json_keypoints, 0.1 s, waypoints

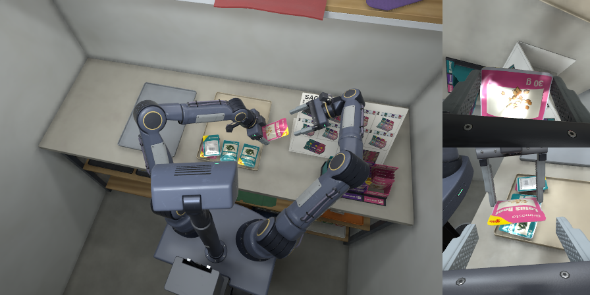R 509 -161 274, -33 79 -52, 92 38 0, 89. L 465 -55 205, 20 -49 -85, 92 39 0, 79. Base. Camera -159 -134 1305, 41 19 -89, 32 -95 -5
{"right": {"points": [548.6, -255.6, 336.5, 458.8, -182.2, 273.7, 559.8, -140.1, 273.8]}, "left": {"points": [441.0, 3.2, 307.2, 510.9, -36.0, 205.1, 419.6, -74.4, 205.4]}, "base": [0.0, 0.0, 0.000]}

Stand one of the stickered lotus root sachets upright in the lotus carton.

{"right": {"points": [541.4, -236.6, 324.3, 451.7, -163.2, 261.4, 552.8, -121.1, 261.7]}, "left": {"points": [441.3, 3.6, 307.1, 509.2, -36.4, 204.9, 421.7, -73.3, 205.3]}, "base": [0.1, -0.1, 0.001]}
